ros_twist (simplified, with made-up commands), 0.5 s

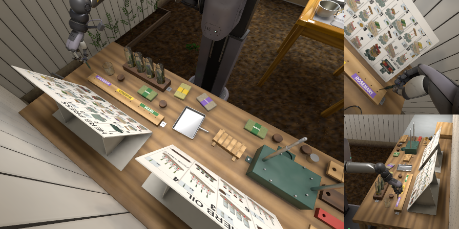R 625 -353 141, 0 1 -100, 100 0 0, 2, tips 13 31 104, 20 46 105, 6 45 106, -8 34 52. Base. Camera 863 277 652, -40 -28 -87, -58 82 0

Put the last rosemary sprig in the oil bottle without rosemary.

twist: {linear: {x: -0.145, y: 0.084, z: 0.123}, angular: {x: 0.00, y: 0.00, z: 0.00}}
gripper: {position: 0.000}
thumb: {thumb_x: -0.001, thumb_y: 0.003, thumb_z: 0.001}
index: {index_x: 0.000, index_y: 0.000, index_z: 0.000}
middle: {middle_x: 0.000, middle_y: 0.000, middle_z: 0.000}
ring: {ring_x: 0.000, ring_y: 0.000, ring_z: -0.002}
cmd_vel: {linear: {x: 0.000, y: 0.000}, angular: {z: 0.000}}
